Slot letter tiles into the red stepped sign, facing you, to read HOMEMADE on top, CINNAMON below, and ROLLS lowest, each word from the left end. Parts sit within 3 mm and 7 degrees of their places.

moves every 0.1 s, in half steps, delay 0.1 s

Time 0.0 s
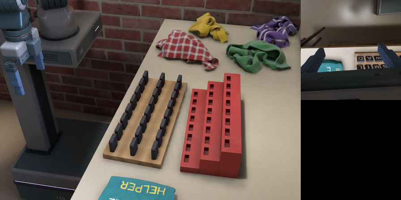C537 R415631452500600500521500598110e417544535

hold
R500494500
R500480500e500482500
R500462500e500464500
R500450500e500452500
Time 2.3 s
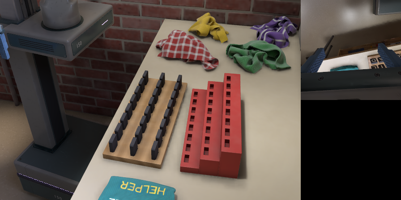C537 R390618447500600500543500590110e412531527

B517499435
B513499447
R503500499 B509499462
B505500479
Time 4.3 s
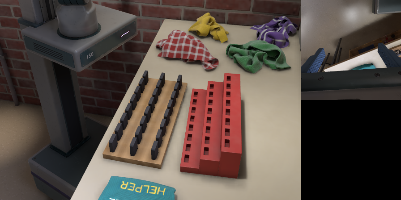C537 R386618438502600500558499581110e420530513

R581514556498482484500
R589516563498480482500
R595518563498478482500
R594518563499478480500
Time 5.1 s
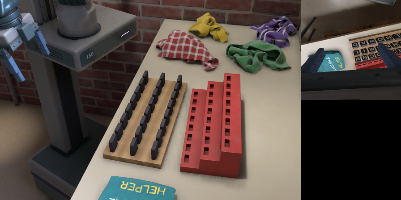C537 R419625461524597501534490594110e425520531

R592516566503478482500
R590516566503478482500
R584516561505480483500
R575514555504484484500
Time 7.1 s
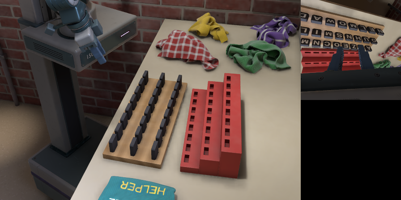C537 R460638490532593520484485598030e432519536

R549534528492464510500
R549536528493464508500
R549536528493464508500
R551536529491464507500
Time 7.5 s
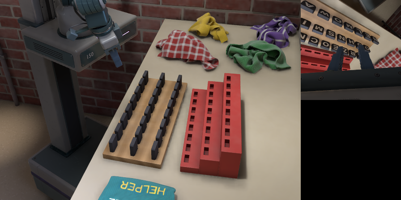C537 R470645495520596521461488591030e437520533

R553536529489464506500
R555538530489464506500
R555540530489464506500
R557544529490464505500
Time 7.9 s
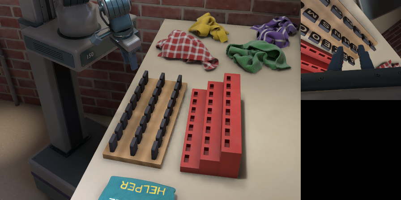C537 R480652501510598519440491579030e445522530

R554546528488464504500
R547546523488464502500
R539546520488464502500
R535546516488464502500
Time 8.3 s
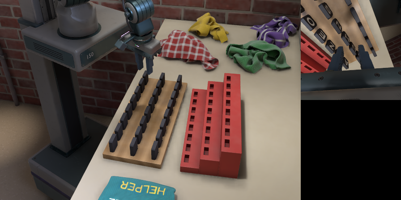C537 R491661507503599513422494562030e456527526

R529546514487464501500
R522544509487466499500
R515542506487468499500
R510540502490470498500
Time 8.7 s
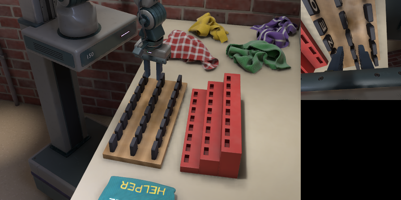C537 R497671509500600505409498541030e467532525

R504538501494480500500
R500534500
R498520499
hold
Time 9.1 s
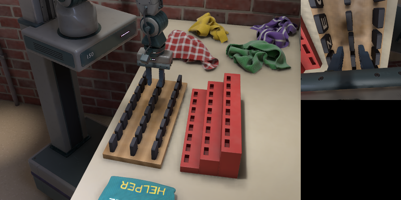C537 R498679510500600500404500528030e474537524

hold
R500500500
hold
R500508500
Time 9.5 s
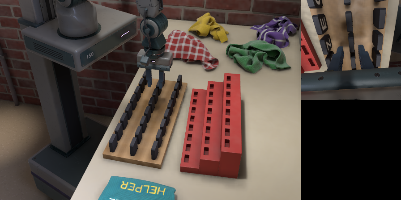C537 R498679510500600500404500528030e475537524

R499520504
R499536504
R499548502
R499550502
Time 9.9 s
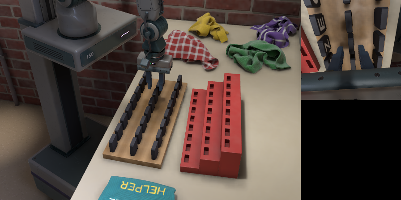C537 R498683510500600500404500528030e478540522

R500542500
R500528500
R498514499
hold
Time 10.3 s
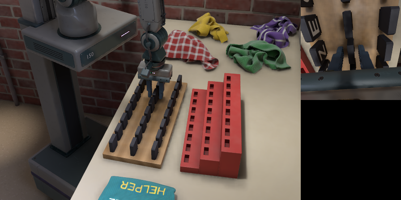C537 R498692510500600500404500528030e484547519

hold
hold
R500500500500500500470
hold
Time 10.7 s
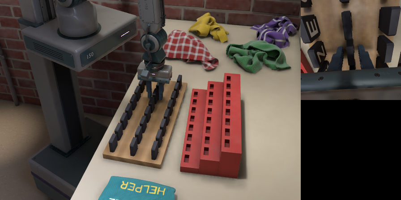C537 R498692510500600500404500528030e484547519

hold
hold
R500496500
R500484500
R500468500
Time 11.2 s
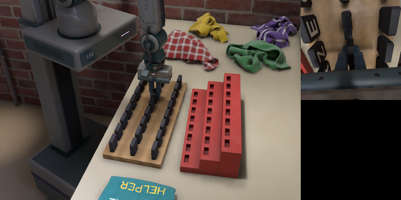C537 R498692510500600500404500528011e484547519

R503442499500498500500
R511420500
R534412501500496500500
R559418502500496500500
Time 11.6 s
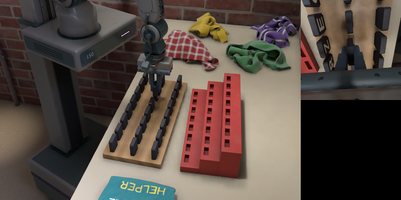C537 R499682510500600500404500527011e477539523

R585434501500494500500e494478536
R600448503
R606462503500496500500
R609468502500496500500
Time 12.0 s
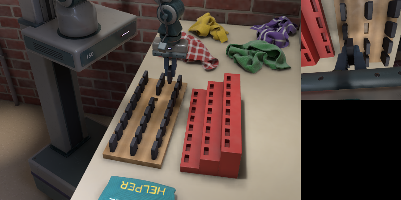C537 R514667511500600500403500524011e474533530

R609472502500496500500
R609470502500496500500
R609472502
R609474502501496498500
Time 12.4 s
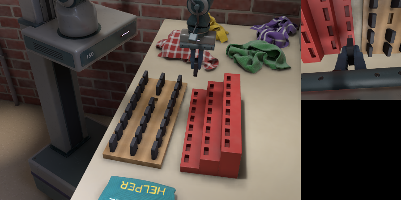C537 R536661511499600500402499521011e481537532

R603484500
R592494502501496498500
R562510501
R532520502498498499500
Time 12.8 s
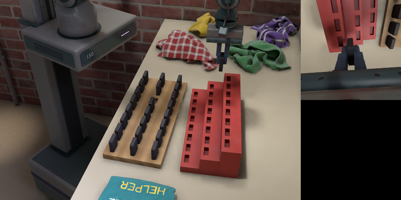C537 R556658511500600500402500519011e490545532

R509518499
hold
hold
hold
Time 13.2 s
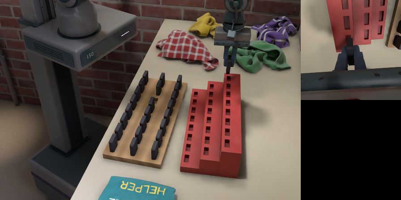C537 R561661511500600500402500518011e494549531

R504508501
R506518500
R509524499500502500500
R509522499
hold
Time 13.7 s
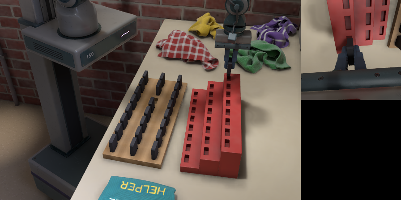C537 R562663511500600500402500519011e495551531

R502506501
R500500500
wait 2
R500502500
R498506499
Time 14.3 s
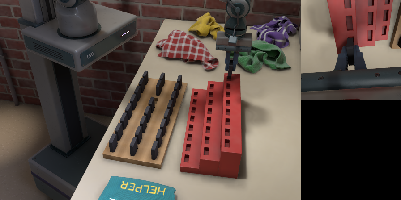C537 R562665511500600500402500519011e496552531

R498510499
R498512499
R500512500
R500512500
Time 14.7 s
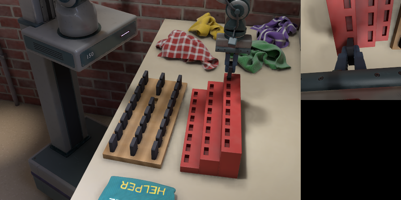C537 R562667511500600500402500519011e497553531

R500510500
R500510500
R500510500
R500512500
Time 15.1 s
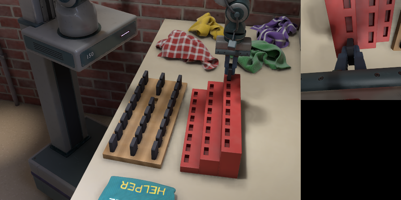C537 R562669511500600500402500519011e498554530

R500510500
hold
hold
R500502500500500500519
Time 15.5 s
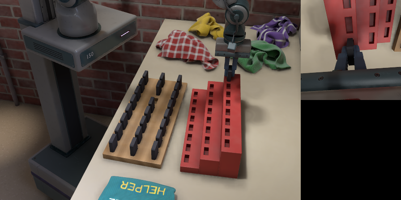C537 R562671511500600500402500519011e498555530

hold
hold
hold
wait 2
R500484500
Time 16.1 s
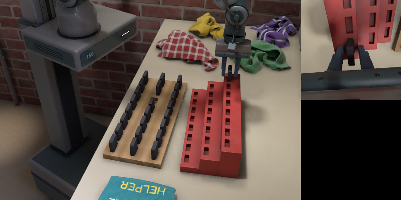C537 R562671511500600500402500519030e498555530

R498468499
R490442498
R476428495500502500500e463452513
R443438486e449444510
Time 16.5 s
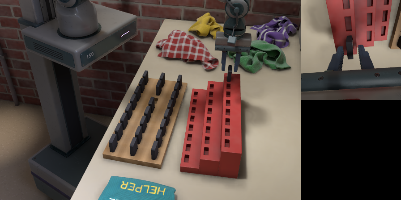C537 R561663511500600500402500519030e496551531

R412468478500504500500e442444501
R393498471e442454490
R393514473502504501500e449464487
R393526473
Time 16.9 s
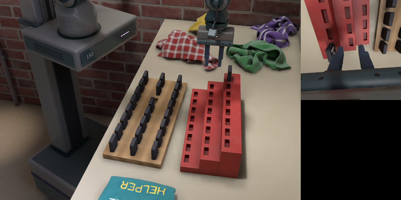C537 R544658507500600499402501521030e485541531

R393528473500502500500
R393528473500502500500
R394528475
R394528475499502502500
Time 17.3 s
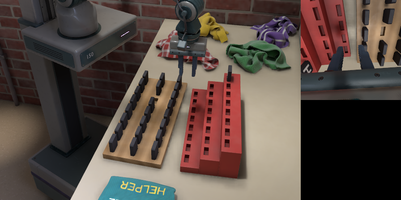C537 R522663501501600500403501523030e476536528

R393528473499504502500
R393528473
R393528473
R393530473500502500500
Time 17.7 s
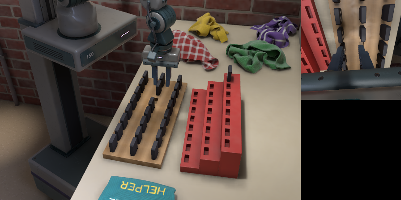C537 R501669496500600500403500525030e468534523

R394532473
R402538476500504500500
R416542480
R445540487
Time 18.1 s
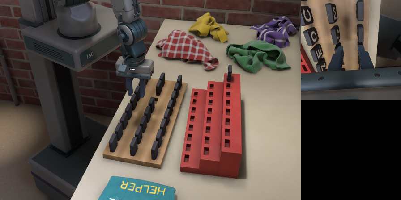C537 R479677491501600500404501527030e459536512

R474534494
R494520498
hold
hold
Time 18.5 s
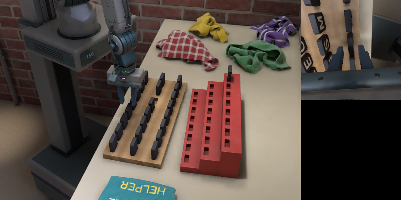C537 R475682490500600500404500527030e459539508

hold
R501510498500502500500
R501522498
R501536498
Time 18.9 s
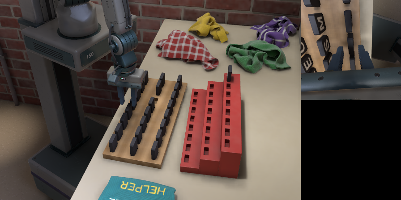C537 R475683490500600500404500528030e460539508

R500540500
R498538499
R498530499
R500516500
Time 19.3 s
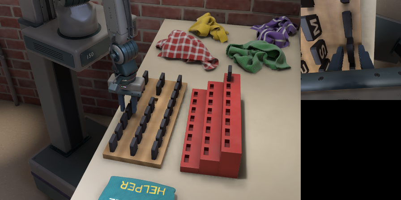C537 R475691489500600500404500528030e464545504

hold
hold
hold
hold
R500500500500500500470
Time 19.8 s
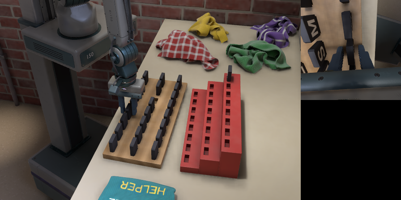C537 R475692490500600500404500528030e465547503

hold
hold
hold
R500492500
R501478498
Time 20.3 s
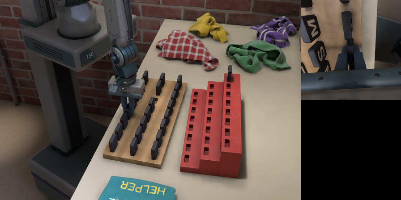C537 R475692490500600500404500528011e465547503

R503454499
R502428501500498500500
R516414502e464436559
R540412507502498501500
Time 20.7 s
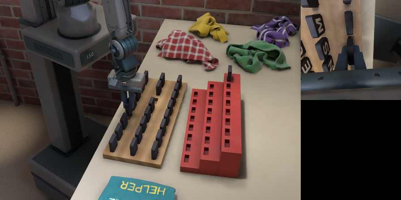C537 R476684489500600499404501527011e460540507

R573430512502496501500
R596454512
R609472513500496500500
R613480514
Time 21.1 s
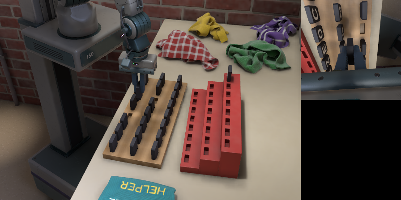C537 R488669491500600500403500525011e459532518

R613482514500498500500
R611482514500498500500
R611482514
R611482514500498500500
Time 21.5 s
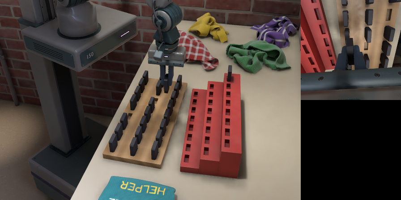C537 R510665494500600500403500524011e469535522

R611482514500496500500
R611482514
R611482514
R610482515499498497500
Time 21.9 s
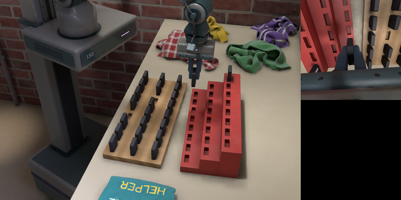C537 R535661497499600500402499522011e481541525

R606488514
R600496514501496498500
R576510509
R543524504500498500500
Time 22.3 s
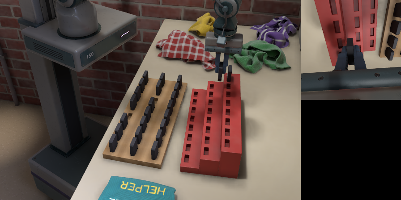C537 R554659500500600500402500520011e489547525

R515526500
hold
hold
hold
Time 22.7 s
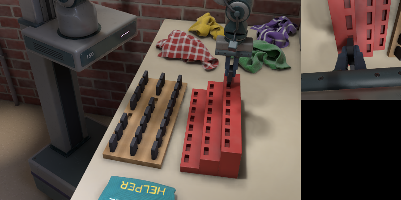C537 R560663500500600500402500519011e494553525

R498500499
R498504499
R500508500
R500510500
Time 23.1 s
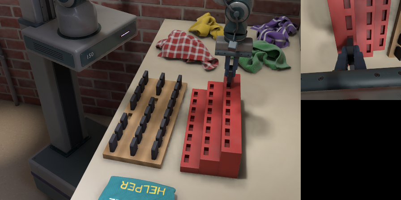C537 R560663500500600500402500519011e494553525

R500510500
R500510500
R500510500
R502510501
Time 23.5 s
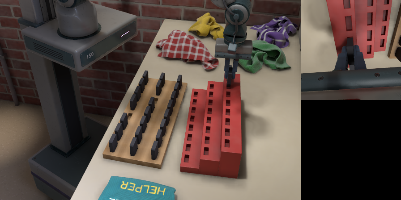C537 R560665500500600500402500519011e494554524

R500510500
R500510500
R498512499
R498512499
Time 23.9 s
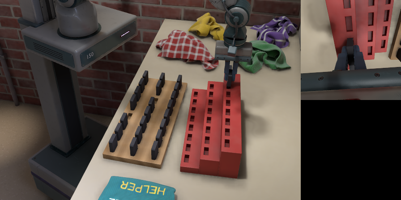C537 R560667500500600500402500519011e495555524

R498510499
R500510500
R500510500
hold
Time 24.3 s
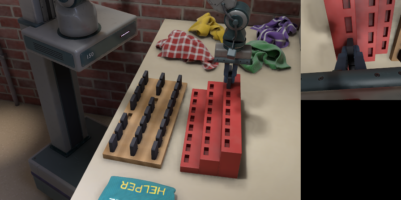C537 R560670500500600500402500519011e496556524

hold
R500502500500500500519
Re503500508
hold
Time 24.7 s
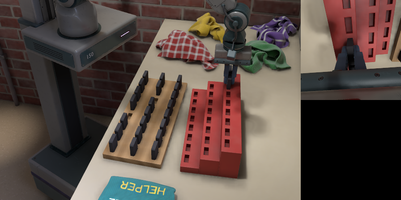C537 R560670500500600500402500519013e496556524

R500498500
hold
hold
hold
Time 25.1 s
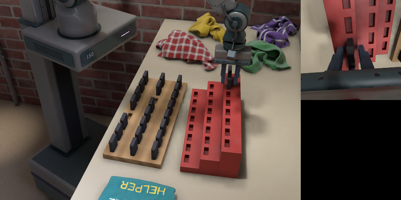C537 R560671500500600500402500519030e496556524

R500484500
R497466501
R489440500
R471428502500502500500
